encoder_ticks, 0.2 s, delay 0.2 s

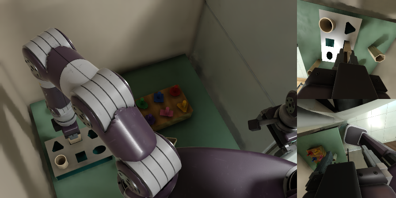R joints -14 -6 41 137 0 7 79, 229 -146 314, 0 0 -100, -91 -42 0, 94. L joints 50 52 33 92 2 2 66, 276 444 117, 0 0 -100, 89 47 0, 20. Torso joints 891. Base. Camera -141 208 1175, 48 -1 -88, 7 -100 5
1892,1980,2518,3611,2048,2129,2947,94,2613,2641,2424,3098,2071,2076,2799,20,891,0,0,2048

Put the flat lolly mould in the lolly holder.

1892,1980,2518,3611,2047,2129,2948,94,2614,2680,2431,3064,2082,2064,2787,10,891,0,0,2048
